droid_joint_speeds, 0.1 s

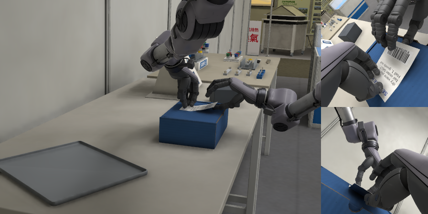R joints 12 -2 41 -56 61 41, 544 -68 934, 59 63 -50, 34 37 86, 30, tips 15 24 124, 22 69 126, 5 69 126, -13 70 122, -33 70 109. L joints 41 -7 29 -147 56 103, 604 -10 914, 1 0 -100, -41 91 0, 15, tips 16 -34 123, 22 -63 124, 5 -65 124, -13 -67 122, -32 -68 109. Torso joints 617. Base. Camera -548 759 1242, 84 -49 -24, -49 -87 3

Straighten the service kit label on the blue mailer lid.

[-0.01, 0.01, 0.01, 0.01, 0.01, 0.00, 0.69, 0.000, 0.000, 0.000, 0.000, 0.000, 0.000, 0.000, 0.000, 0.000, 0.000, 0.000, 0.000, 0.000, 0.000, 0.000, 0.00, 0.00, 0.00, 0.00, 0.00, 0.00, 0.76, 0.000, 0.000, 0.000, 0.000, 0.000, 0.000, 0.000, 0.000, 0.000, 0.000, 0.000, 0.000, 0.000, 0.000, 0.000, 0.000, 0.000, 0.000, 0.00]
